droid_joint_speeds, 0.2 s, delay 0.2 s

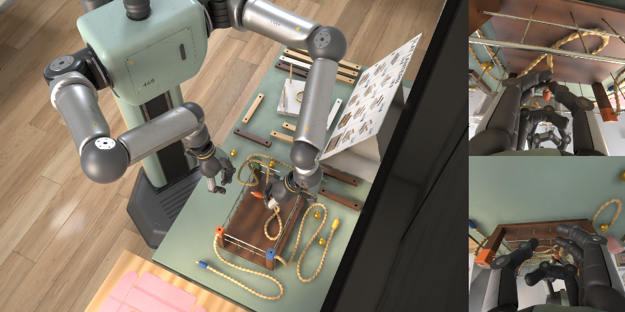R joints 106 11 -114 129 -62 -19 84, 399 7 118, 29 16 -94, -50 86 -1, 26, tips 0 -23 145, 23 24 147, 0 21 147, -23 -21 97. L joints 100 22 -122 84 -59 39 -83, 501 95 89, -38 -26 -89, 56 -83 0, 3, tips 0 12 146, 23 -1 142, 0 -9 146, -23 22 98. Torso joints 720. Base. Camera 1058 -305 1442, -46 25 -85, 55 83 -6

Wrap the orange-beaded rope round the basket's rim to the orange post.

[0.00, 0.01, 0.00, 0.00, 0.01, 0.00, -0.02, 0.79, 0.000, 0.000, 0.000, 0.000, 0.000, 0.000, 0.000, 0.000, 0.000, 0.000, 0.000, 0.000, 0.00, -0.02, 0.00, -0.02, 0.00, 0.01, 0.00, 1.00, 0.000, 0.000, 0.000, 0.000, 0.000, 0.000, 0.000, 0.000, 0.000, 0.000, 0.000, 0.000, -0.001, 0.000, 0.000, 0.00]
